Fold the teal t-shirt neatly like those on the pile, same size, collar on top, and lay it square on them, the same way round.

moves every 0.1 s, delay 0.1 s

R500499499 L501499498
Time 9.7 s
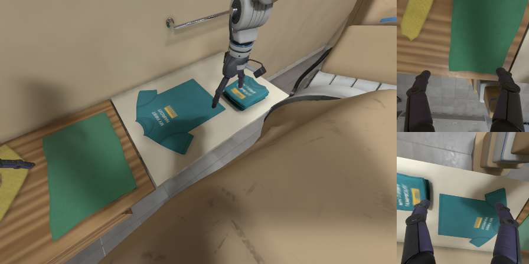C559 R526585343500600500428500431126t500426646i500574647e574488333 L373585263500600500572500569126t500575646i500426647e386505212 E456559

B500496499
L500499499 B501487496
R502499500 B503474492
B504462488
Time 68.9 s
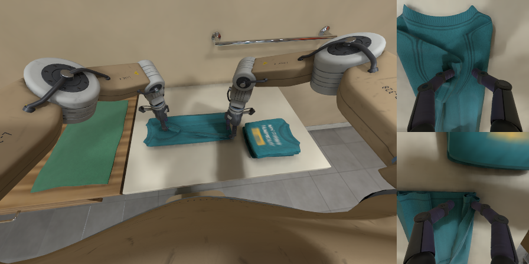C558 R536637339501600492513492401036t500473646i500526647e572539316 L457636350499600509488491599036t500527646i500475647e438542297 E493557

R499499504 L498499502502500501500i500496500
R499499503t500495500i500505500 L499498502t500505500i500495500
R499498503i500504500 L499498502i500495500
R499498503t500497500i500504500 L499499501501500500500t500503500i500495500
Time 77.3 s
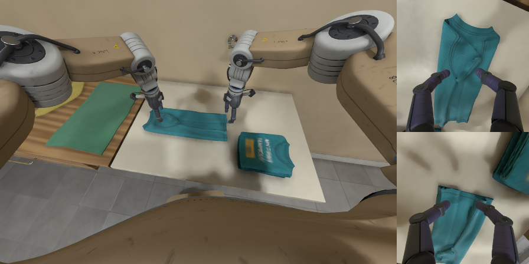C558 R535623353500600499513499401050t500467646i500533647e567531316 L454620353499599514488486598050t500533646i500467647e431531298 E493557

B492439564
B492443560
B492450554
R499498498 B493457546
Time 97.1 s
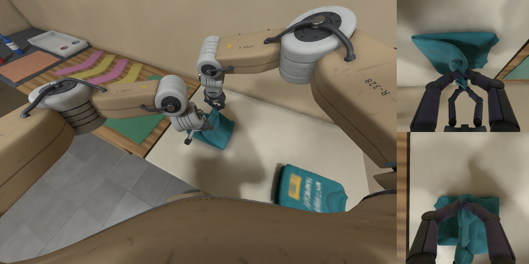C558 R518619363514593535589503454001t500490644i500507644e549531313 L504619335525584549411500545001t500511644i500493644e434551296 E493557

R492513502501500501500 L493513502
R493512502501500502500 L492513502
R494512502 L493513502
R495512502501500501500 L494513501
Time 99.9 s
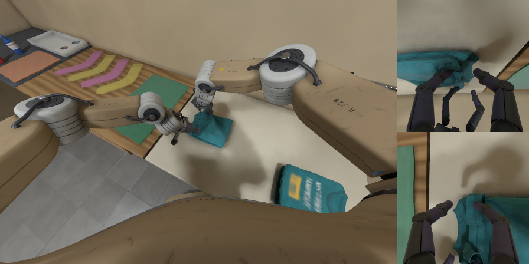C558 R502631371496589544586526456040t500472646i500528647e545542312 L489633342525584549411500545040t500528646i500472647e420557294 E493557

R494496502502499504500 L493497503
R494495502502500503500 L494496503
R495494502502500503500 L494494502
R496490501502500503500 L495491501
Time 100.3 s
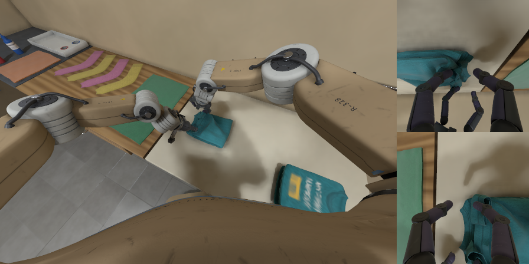C558 R500630372491588547585532457040t500472646i500528647e546542312 L486632344525584549411500545040t500528646i500472647e418556294 E493557

R498487500 L497488500e499489503
R500484498 L499484499e500488503
R502482498 L502481498
R505480497499500498500 L504479497
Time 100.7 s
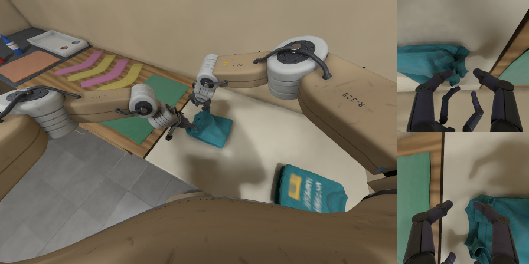C558 R499624372490587548584533457040t500472646i500528647e548538313 L486626344525584549411500545040t500528646i500472647e417552295 E493557

R506481496498500497500 L505481496
R504487496 L504487497
hold
hold
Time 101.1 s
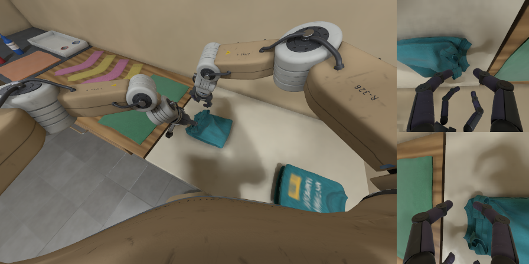C558 R501619372492588546585530457040t500472646i500528647e548534313 L487621344525584549411500545040t500528646i500472647e418549296 E493557

hold
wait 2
B499498500
B495492500
B488483501
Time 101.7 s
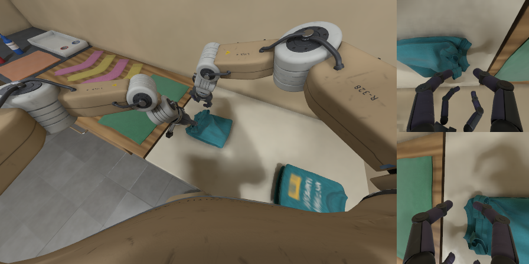C558 R501619372492588546585530457040t500472646i500528647e550534312 L487621343525584549411500545040t500528646i500472647e420549295 E493557

B482474502
L504497497 B477467502
B472460502
B469456502
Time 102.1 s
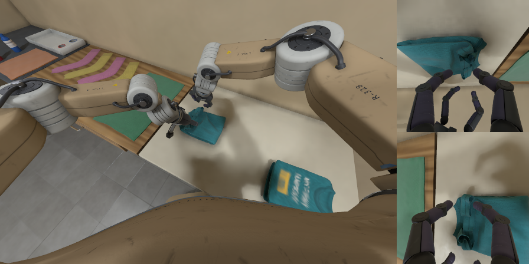C558 R501619371492588546585530457040t500472646i500528647e552534312 L488621343525584549411500546040t500528646i500472647e421549294 E493557

B466452502
B465450502
B466451502
B466451502
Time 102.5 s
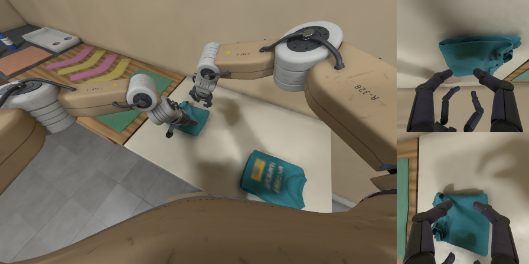C558 R501619372492588546585530457040t500472646i500528647e551534312 L487621343525584549411500545040t500528646i500472647e421549294 E493557

R501498499 B469456502
B473461501
B478468501
B483476501
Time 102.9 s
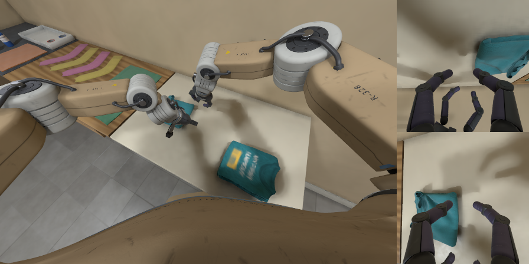C557 R500619372492588546585531457040t500472646i500528647e549534313 L487621344525584549411500545040t500528646i500472647e419549295 E493557

B489484501
hold
hold
hold
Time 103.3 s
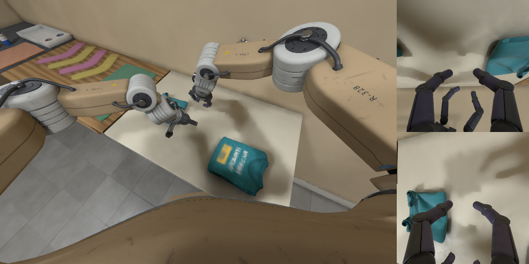C557 R500619372492588546585530457040t500472646i500528647e547535313 L486621344525584549411500545040t500528646i500472647e417550296 E493557

hold
hold
hold
hold
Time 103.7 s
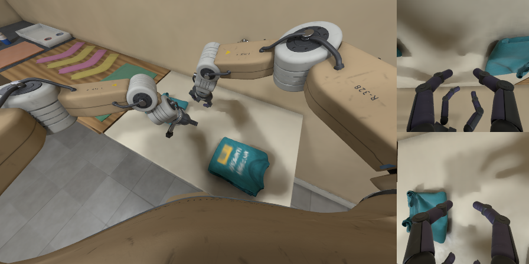C558 R501619372492588546585530457040t500472646i500528647e548534313 L487621344525584549411500545040t500528646i500472647e418549296 E493557

hold
B502503500
B508511500
B514519500
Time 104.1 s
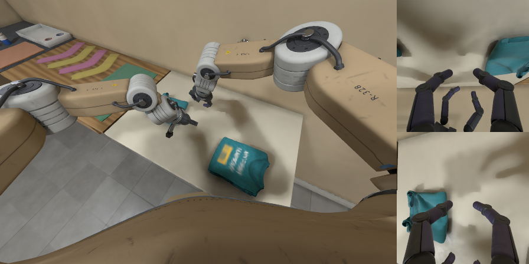C557 R500619372492588546585531457040t500472646i500528647e546534314 L487621344525584549411500545040t500528646i500472647e416549297 E493557

B515520500
B510513500
hold
hold
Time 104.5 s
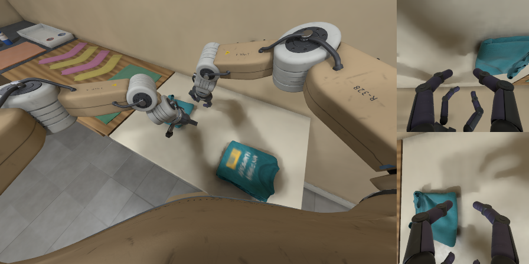C558 R501619371492589546585530457040t500472646i500528647e550534312 L488622343525584548411501545040t500528646i500472647e420549295 E493557

hold
hold
hold
hold
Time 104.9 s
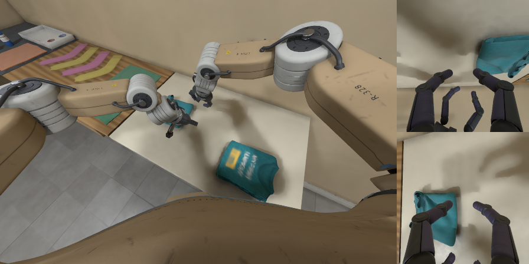C558 R500619372492588546585530457040t500472646i500528647e548534313 L487621344525584549411500545040t500528646i500472647e418549296 E493557

hold
hold
hold
hold
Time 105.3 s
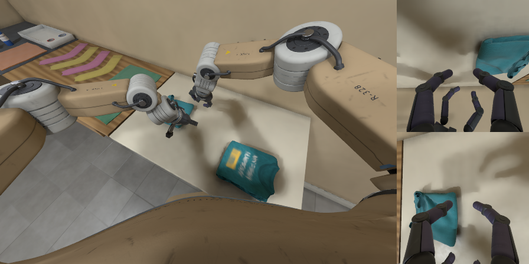C558 R501619372492588546585530457040t500472646i500528647e548534313 L487621344525584549411500545040t500528646i500472647e418549296 E493557

Le499512497
Le499526493
Le500533490
Le503535488
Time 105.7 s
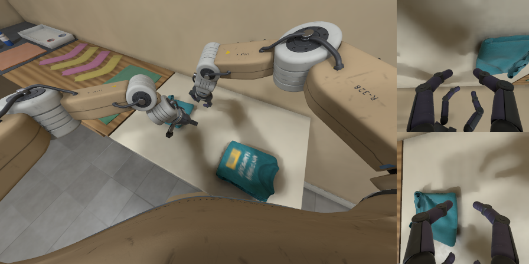C558 R501619372492588546585530457040t500472646i500528647e548534313 L487621344525584548411500546040t500528646i500472647e418559293 E493557

Le506534487
Le509533486
Le512531485
Le514529484
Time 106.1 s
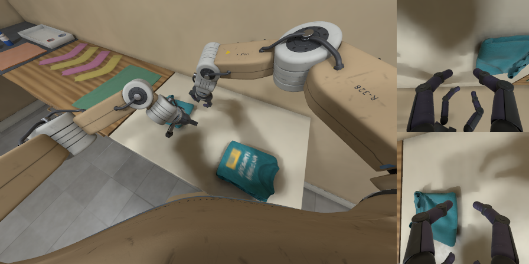C558 R501619372492588546585530457040t500472646i500528647e548534313 L487621344525584548411500546040t500528646i500472647e422573287 E493557

Le517527483
Le519525482
Le519522482
Le520520481
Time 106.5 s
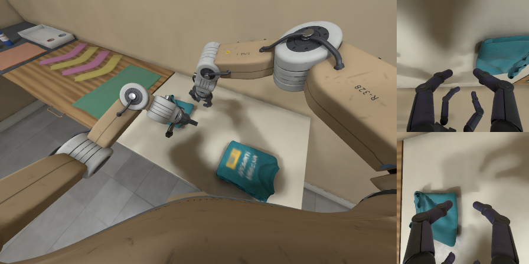C558 R501619372492588546585530457040t500472646i500528647e548534313 L487621344525584548411501546040t500528646i500472647e430584279 E493557

L500499498501500501500e516515485
R500501498501500502500 L500500498502499503500e508506493
R500502499501500503500 L501501499502499505500
R500503499501500504500 L501501499502500506500
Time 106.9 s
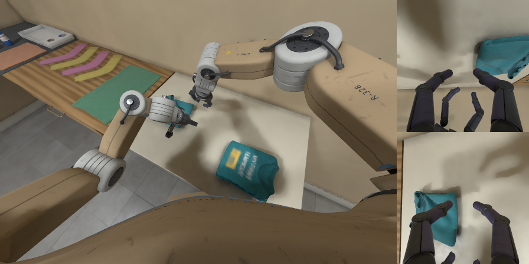C558 R500620372490588547584532457040t500472646i500528647e550535314 L487622344523584549411497545040t500528646i500472647e435588275 E493557

R500504499502500504500 L500502499502500507500
R499504499502500504500 L499503499503500508500
R498504499502500505500 L499503499503500508500
R498505499502500505500 L499504500502500508500
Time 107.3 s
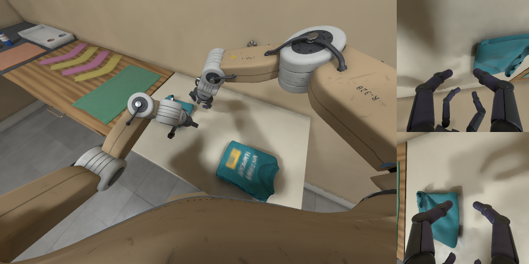C558 R500622372485586549582538458040t500472646i500528647e554537314 L487624344513585552412486545040t500528646i500472647e434586277 E493557

R498506500502500506500 L499504500502500509500
R497507501502500506500 L498505500503500510500
R496507500502500506500 L498505500503500510500
R496507500502500506500 L497506500503500510500
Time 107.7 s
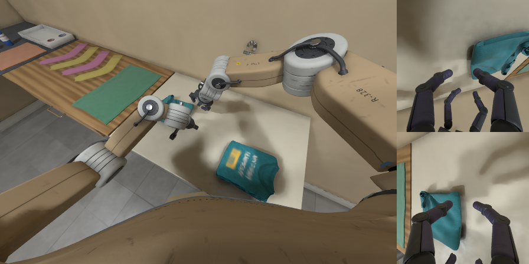C558 R498625373478583551579546459040t500472646i500528647e557541315 L486627345501584555415472544040t500528646i500472647e435584279 E493557

R495507500502500505500 L497505500503500509500
R495507501501500504500 L497506501502500508500
R494506502501500503500 L496506501501500507500
R493507502501499503500 L494506501501499506500
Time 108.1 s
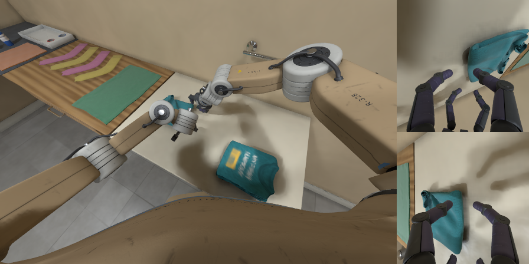C558 R496629374473581552575552459040t500472646i500528647e558544315 L484630346490581557419460543040t500528646i500472647e436581281 E493557

R493507502501499503500 L493505502502499505500
R494506502501499503500 L493505503502499505500
R494505502 L493505502501499505500
R494504502501500502500 L494504502501500504500
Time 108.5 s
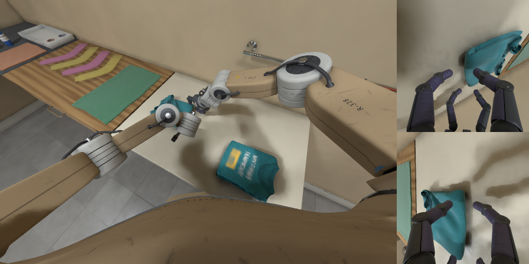C558 R493632375469579553574555461040t500472646i500528647e556548314 L481633347483579559422452541040t500528646i500472647e437579283 E493557

R495504502500500502500 L494504502501500504500
R495504501500500502500 L494503502501500504500
R496502500 L496501501
L498499499
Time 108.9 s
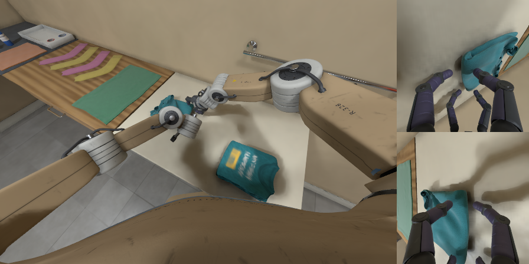C558 R490635377467578553572557461040t500472646i500528647e554551313 L479635349478577560425447540040t500528646i500472647e437578284 E493557

hold
hold
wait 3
R500499500
hold
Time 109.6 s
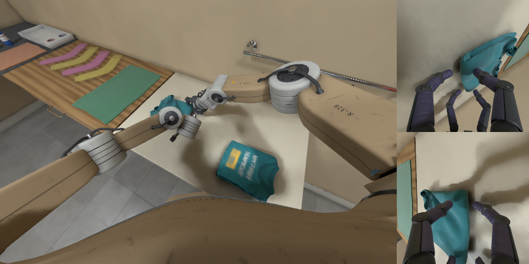C558 R490635377467578553572557461040t500472646i500528647e553551313 L478635349478577560425447540040t500528646i500472647e437578284 E493557

R500498499
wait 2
L499499499
R499500499 L498500500
R499501500 L496501501
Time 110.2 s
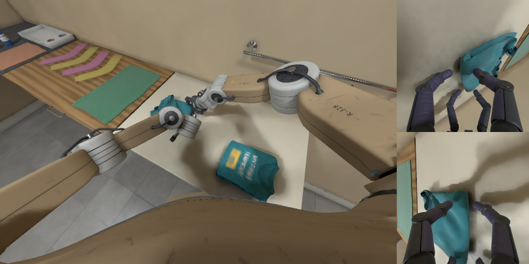C558 R490635377467578553572557461040t500472646i500528647e553551313 L478635349478577560425447540040t500528646i500472647e437578284 E493557

R498501500 L496501502
R498501500 L496501502
R497501500 L495501501
R496500501 L495501501
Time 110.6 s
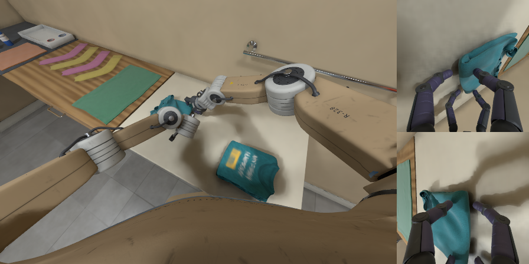C558 R489636378467578553572557461040t500472646i500528647e551553312 L477637350478577560425447540040t500528646i500472647e435577284 E493557

R495500501 L495500501
R496500501 L495499501
R496499501 L495499501
R496498501 L495499502
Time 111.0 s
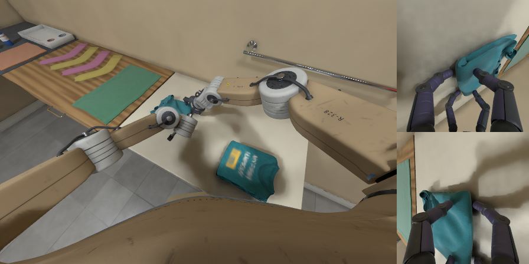C558 R487637379467578553572557461040t500472646i500528647e547554310 L475637351478577560425447540040t500528646i500472647e434577285 E493557

R496498501 L495499502
R495498500 L495498501
R496498500 L495498500
L497498500
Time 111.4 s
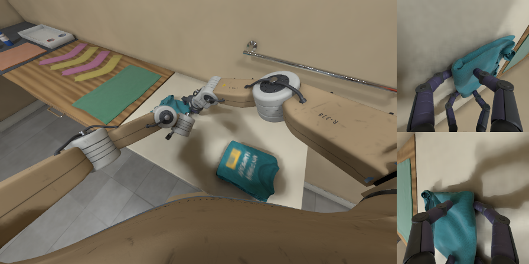C558 R485637380467578553572557461040t500472646i500528647e543555309 L472637352478577560425447540040t500528646i500472647e432577285 E493557

hold
R501498498
hold
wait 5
R502499497501499500500t500501500i500497499 L500499498500499501500t500498500i500503500
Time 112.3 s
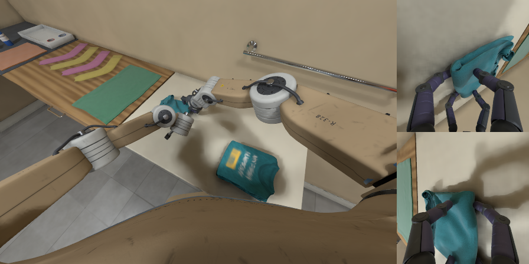C558 R484637380467578553572557461040t500472646i500528647e543555308 L472637352478577560425447540040t500528646i500472647e432577285 E493557

R503499496t500506499i500491498 L500500498t500494499i500510498
Rt500512496i500481494 L501500498t500486496i500520494
R501499497t500520493i500472489 Lt500479493i500530488
R501499497t500521492i500471487 L501499498t500480493i500526489
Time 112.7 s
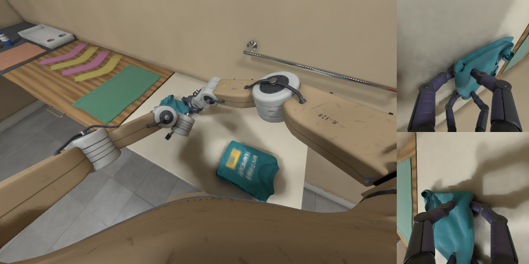C558 R485637380466578553572557462012t500483643i500512642e545555309 L472638352477577560425447540010t500516643i500489642e433577285 E493557

R502499497t500514496i500482493 L501499498t500488497i500515495
Rt500508498i500490497 L501499498t500494499i500507499
R502499498t500507499i500492498 L501500498t500496500i500505500
R502500497t500506499i500493499 L502500498i500503500
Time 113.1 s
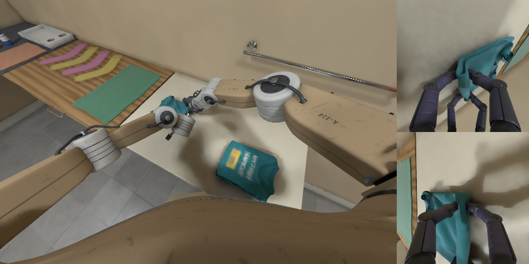C558 R485638380466578553572557462005t500487643i500508642e546555309 L473638352477577560425447540006t500514644i500491643e434577285 E493557

R502500497t500507498i500491497 Lt500496500
R502499498t500508498 L501499498
R502499498t500510497i500488496 Lt500495499i500505499
R502499497t500511496i500487495 L500499498t500492497i500510497
